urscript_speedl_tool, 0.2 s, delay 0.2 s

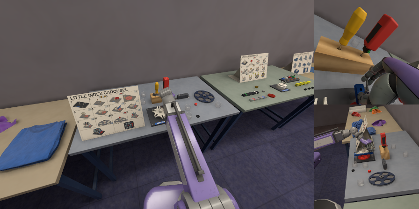R 85 568 673, 3 99 16, 34 -16 93, 24, tips 15 29 122, 24 68 123, 6 69 122, -8 32 77, -18 32 69. Base. Camera 644, 0 67 74, 100 0 0

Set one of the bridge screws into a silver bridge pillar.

speedl(in_tool([0.002, 0.002, -0.018, 0.00, 0.00, 0.00]), a=5)
rq_move(192)
set_thumb([0.005, 0.017, -0.006])
set_index([0.001, 0.009, -0.002])
set_middle([0.003, -0.007, -0.002])
set_ring([0.000, 0.000, 0.000])
set_little([0.000, 0.000, 0.000])
set_base([0.000, 0.000, 0.00])
